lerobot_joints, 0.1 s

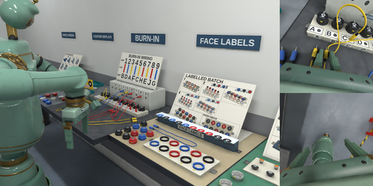R joints 60 98 -59 143 -122 98 -132, 284 -369 157, -1 0 -100, -54 -84 0, 110. L joints 38 79 -67 112 26 -58 109, 471 474 19, 65 28 -71, 40 -92 0, 20. Torso joints 305. Base. Camera 228 -1131 528, 34 90 -28, 93 -36 -1
{"right_j1.pos": 59.8, "right_j2.pos": 98.4, "right_j3.pos": -58.6, "right_j4.pos": 142.6, "right_j5.pos": -121.8, "right_j6.pos": 98.2, "right_j7.pos": -131.8, "right_grip.pos": 100, "left_j1.pos": 38.2, "left_j2.pos": 79.4, "left_j3.pos": -66.9, "left_j4.pos": 112.4, "left_j5.pos": 26.4, "left_j6.pos": -58.4, "left_j7.pos": 108.7, "left_grip.pos": 18, "t1.pos": 304.6, "forward.pos": 0.0, "left.pos": 0.0, "turn_left.pos": 0.0}

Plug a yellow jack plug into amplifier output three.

{"right_j1.pos": 59.8, "right_j2.pos": 98.4, "right_j3.pos": -58.6, "right_j4.pos": 142.5, "right_j5.pos": -121.9, "right_j6.pos": 98.2, "right_j7.pos": -131.8, "right_grip.pos": 100, "left_j1.pos": 37.9, "left_j2.pos": 78.9, "left_j3.pos": -67.0, "left_j4.pos": 111.8, "left_j5.pos": 25.7, "left_j6.pos": -58.2, "left_j7.pos": 109.0, "left_grip.pos": 18, "t1.pos": 304.6, "forward.pos": 0.0, "left.pos": 0.0, "turn_left.pos": 0.0}
